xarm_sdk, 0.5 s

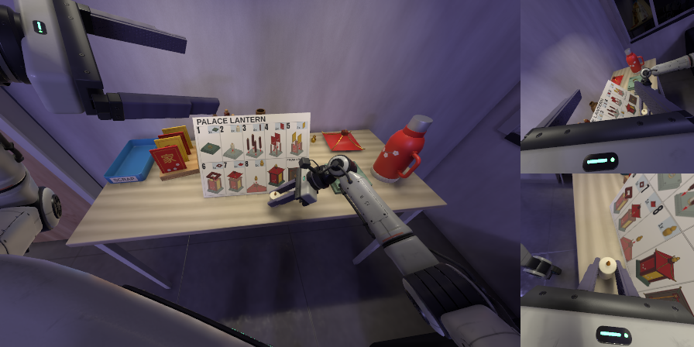R 523 101 45, -9 70 -71, 99 13 0, 35. L 408 225 472, 80 -52 -29, -60 -68 -43, 128. Base. Camera 147 26 556, 67 22 -71, 31 -95 0
right.set_servo_cartesian([522.8, 100.8, 44.6, -180.0, -44.8, 97.6])
right.set_gripper_position(235)
left.set_servo_cartesian([407.7, 225.2, 472.2, -124.2, -58.8, -92.9])
left.set_gripper_position(850)
base.move(0.0, 0.0, 0.0)

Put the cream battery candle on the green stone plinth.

right.set_servo_cartesian([554.3, 70.4, 104.1, -180.1, -44.9, 78.7])
right.set_gripper_position(0)
left.set_servo_cartesian([407.3, 224.9, 472.4, -124.1, -58.8, -92.9])
